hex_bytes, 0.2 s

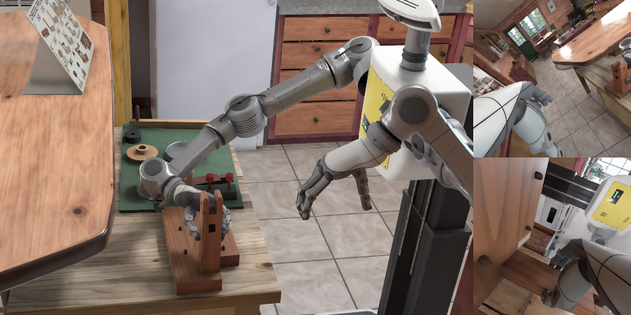R -18 1025 1315, 23 25 -94, 97 0 24, 42, tips 14 22 134, 24 79 136, 7 80 135, -12 80 131. L 216 697 1001, 0 100 0, 98 0 18, 104, tips 9 10 133, 25 -112 135, 6 -113 135, -11 -113 131. Base. Camera 1163, 3 52 86, 100 -5 0

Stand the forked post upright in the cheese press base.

820803803800800800BBA800800800800800800800800800800800800800800800800800800000800800800800800800800800800800800800800800800
